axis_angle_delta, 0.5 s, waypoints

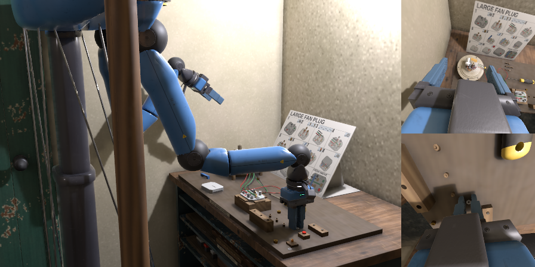R 494 -362 30, 0 0 -100, 100 0 0, 17. L 513 250 348, 77 0 -64, 0 -100 0, 94. Base. Camera -318 -1448 638, 40 89 -23, 91 -41 -2

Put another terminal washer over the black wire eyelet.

right position: -4.6 -0.8 -0.2; rotation: 0.00 -0.10 1.00 0.9
left position: 0.0 0.0 0.0
base: 0.0 0.0 0.0
